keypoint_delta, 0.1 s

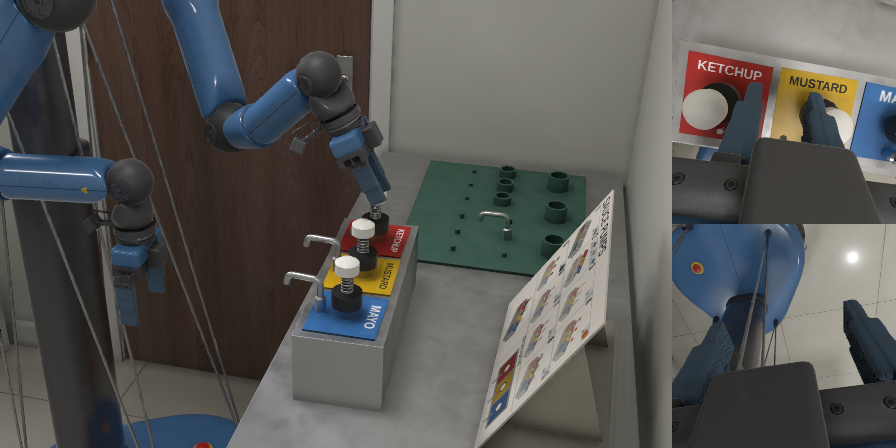R -322 833 1284, 0 100 0, -25 0 -97, 94. L 77 666 1373, 46 88 -10, -22 0 -98, 36. Base. Camera 925, 0 47 88, 100 -1 0

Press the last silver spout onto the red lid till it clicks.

R500500500 L535513536509495498509495498
